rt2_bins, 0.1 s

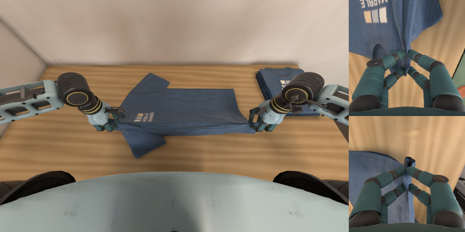R 337 -336 148, 0 -1 -100, -100 0 0, 0, tips 18 -10 128, 19 7 128, -19 8 128, -19 -8 128. L 335 260 148, 0 0 -100, -100 1 0, 0, tips 19 7 131, 19 -9 132, -19 -10 132, -19 7 133. Base. Head 0 62. Camera 117 0 635, 47 0 -88, 0 -100 0

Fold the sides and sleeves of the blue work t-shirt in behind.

0 128 128 128 128 128 128 255 128 128 128 128 128 128 128 128 128 128 128 128 128 128 128 128 128 128 255 128 128 128 128 128 128 128 128 128 128 128 128 128 128 128 128 128
